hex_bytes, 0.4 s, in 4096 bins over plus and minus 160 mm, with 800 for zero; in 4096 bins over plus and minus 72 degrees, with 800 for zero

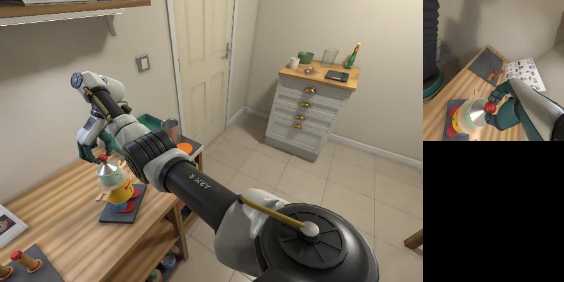R -364 448 453, 0 100 -1, -59 0 -81, 24, tips 15 27 125, 24 65 126, 6 65 126, -10 40 66, -21 39 60. Base. Head -51 39. Camera 1510, 1 64 77, 100 -1 0

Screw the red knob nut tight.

8088097FD800800800EB780C8257EC8087FE7F480080A7F38018007E37FD8077DF800800800800800
